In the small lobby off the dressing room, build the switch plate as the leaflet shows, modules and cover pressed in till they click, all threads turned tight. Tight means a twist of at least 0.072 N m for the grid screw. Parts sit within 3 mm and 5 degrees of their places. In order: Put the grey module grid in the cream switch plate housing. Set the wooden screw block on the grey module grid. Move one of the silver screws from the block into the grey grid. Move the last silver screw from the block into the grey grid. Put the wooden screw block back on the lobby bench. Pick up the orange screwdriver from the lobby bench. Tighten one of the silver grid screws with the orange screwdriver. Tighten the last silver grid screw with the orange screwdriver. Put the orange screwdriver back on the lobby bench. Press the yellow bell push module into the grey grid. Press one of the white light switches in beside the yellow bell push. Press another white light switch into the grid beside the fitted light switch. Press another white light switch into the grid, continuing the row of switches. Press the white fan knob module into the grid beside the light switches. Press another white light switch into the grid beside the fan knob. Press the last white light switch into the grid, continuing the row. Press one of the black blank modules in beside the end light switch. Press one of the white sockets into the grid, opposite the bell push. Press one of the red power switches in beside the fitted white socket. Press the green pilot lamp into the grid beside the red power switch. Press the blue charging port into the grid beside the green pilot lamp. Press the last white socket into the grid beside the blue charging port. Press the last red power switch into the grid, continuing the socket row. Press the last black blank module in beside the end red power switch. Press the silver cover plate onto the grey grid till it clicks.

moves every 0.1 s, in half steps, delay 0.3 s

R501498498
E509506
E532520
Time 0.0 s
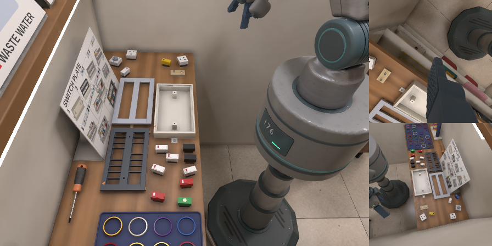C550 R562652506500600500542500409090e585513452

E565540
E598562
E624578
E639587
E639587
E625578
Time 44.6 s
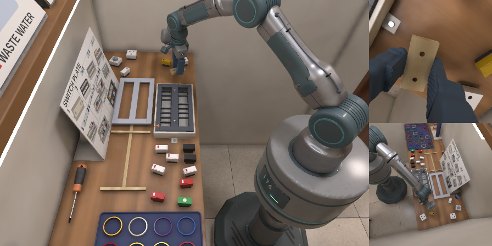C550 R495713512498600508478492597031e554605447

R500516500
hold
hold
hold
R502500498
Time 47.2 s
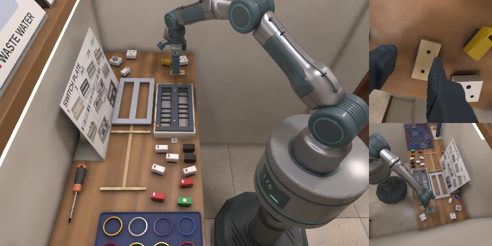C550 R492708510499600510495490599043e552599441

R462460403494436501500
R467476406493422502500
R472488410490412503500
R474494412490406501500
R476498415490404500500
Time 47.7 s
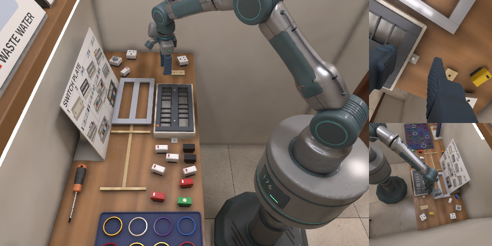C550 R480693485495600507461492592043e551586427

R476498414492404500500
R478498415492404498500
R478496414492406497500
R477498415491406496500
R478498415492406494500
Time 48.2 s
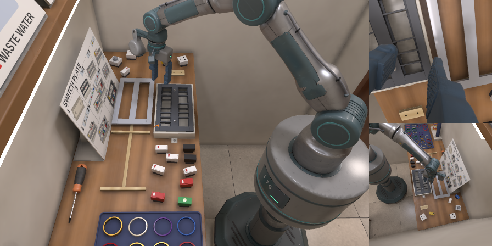C550 R473692462495600495405497531043e548584420

R478498417495404493500
R478496418496404493500
R480496419497406492500
R480498419498406493500
R477498419500406494500
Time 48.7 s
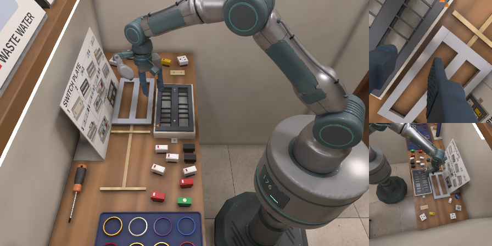C550 R467692440508599491415501447043e540587411

R477496421503406493500
R477496420504406494500
R477496421505406495497
R476496420506406495500
R474496420506406496500
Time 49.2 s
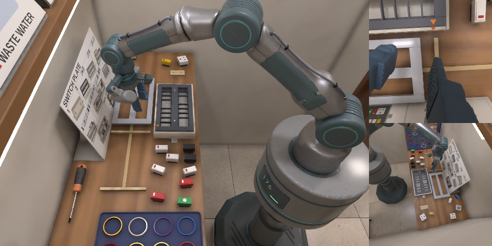C550 R461692419518598503486506401043e534589396

R472496421505406497500
R473498421505408498500
R472498419507408500500
R467500418507408501500
R454510422507412502500
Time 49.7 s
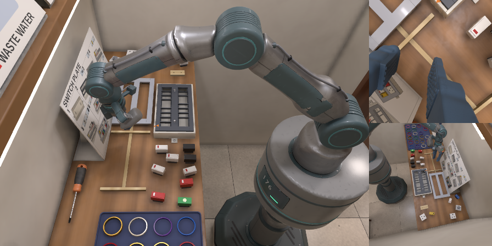C550 R453692398510597522566510426040e533588380

R441524425506422503500
R423544439503446503500
R410558454500468502500
R407566470500486502500
R414562479
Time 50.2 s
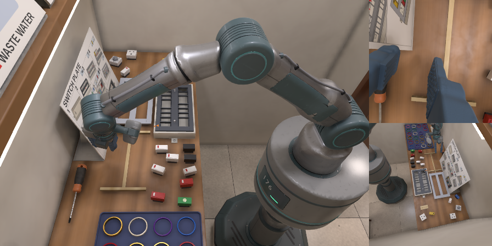C550 R441696378489595528599513493040e530592369

R437546488
R464528494
R486510497
R498502500
hold
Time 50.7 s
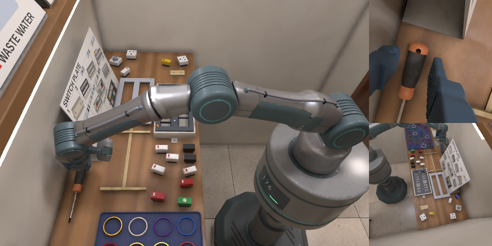C550 R420711371487595528599513503040e518619366

hold
R504504498
R506510498
R508516497498502500500
R508518497
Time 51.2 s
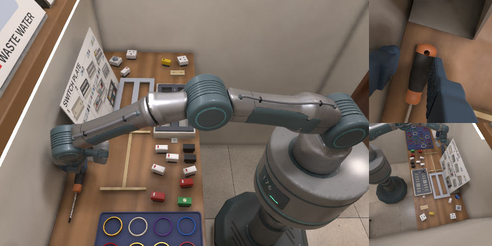C550 R418712371486595527599514503040e517621366

R506522498
R506522498
R504520500
R502516500
R500512500
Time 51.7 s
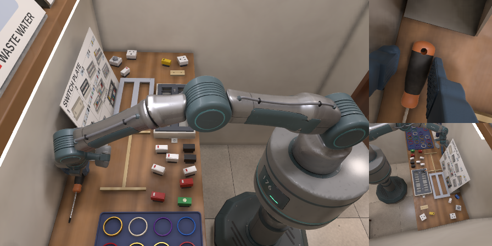C550 R419717370486595527599514502040e517623366

R502504500500500500460
R504502500
hold
hold
hold
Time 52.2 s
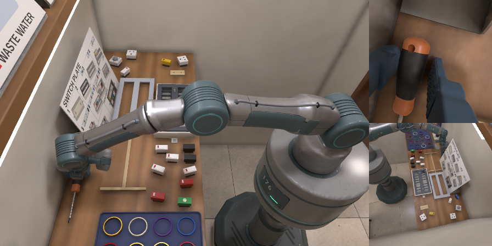C550 R419721371486595527599514502040e516626366

hold
R506496498
R508492497
R516488495500504500500
R529488492500510502500
R543492488500514502500
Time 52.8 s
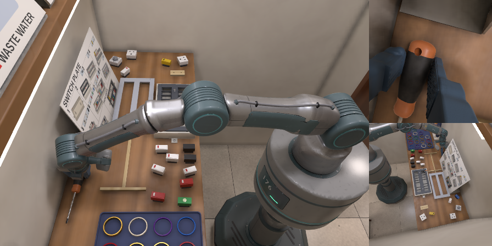C550 R419721370486595527599514502033e516625366

R551494486500514500500
R549496487500514500500
R533500490
R515504495500504498513
R504504499
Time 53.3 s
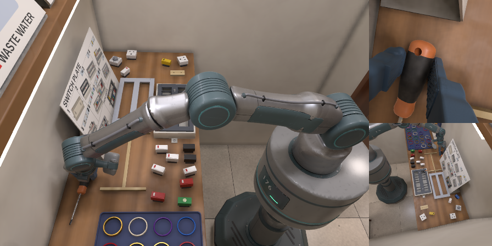C550 R428720368488595528599515492033e520614364

hold
hold
hold
hold
hold
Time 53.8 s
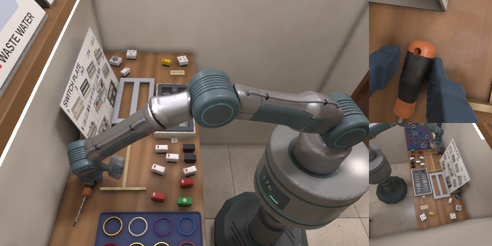C550 R430721367490595529598514489046e520614363

R504494501494498501500
R507492503486498501500
R507492507473498499500
R505494505463496499500
R503494506467496500500
R503494504478498500500
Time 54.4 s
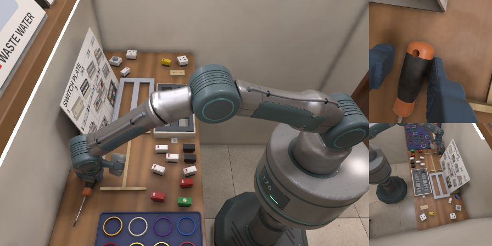C550 R431721368490598519599513489046e521611367

R504498499488498500500
hold
hold
R502496500
hold
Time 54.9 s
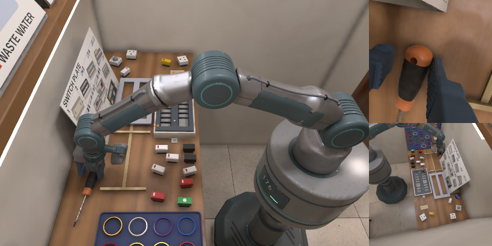C550 R431721369490599501599510489046e521609374

R502500500500504500500
R502506498502506500500
R501506496
R502504498500502500460
R500500500500502502460
R502498500500500502460
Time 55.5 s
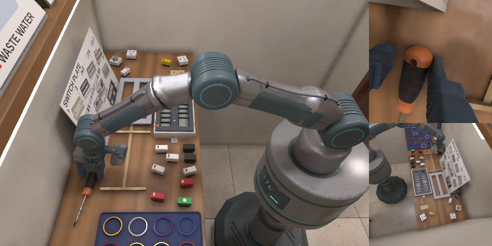C550 R431722369490599502599510487046e520610373

R504496497500500500464
hold
R502486500
R502472500
R502438500504498499500
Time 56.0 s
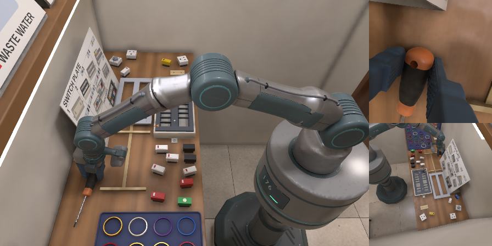C550 R431722369490599502598510486033e520611373

R504408501510498498500
R502382502514498498500
R505374505515498495500
R511374516517498495500
R520382533521498494500
